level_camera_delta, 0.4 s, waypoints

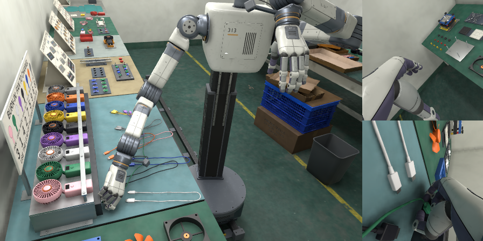R -237 787 663, -61 77 -20, 32 1 -95, 10, tips 19 29 105, 18 65 108, 7 44 64, -10 42 56, -22 42 52. L 277 293 691, 0 100 0, -4 0 100, 96, tips 15 12 123, 21 -106 124, 4 -106 125, -13 -107 122, -28 -104 102. Base. Camera 791, 3 54 84, 100 -5 0

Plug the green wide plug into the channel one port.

R498500499500500499504t498497501i499502500m500499509r500498512l500498506 L499500500 B500500500
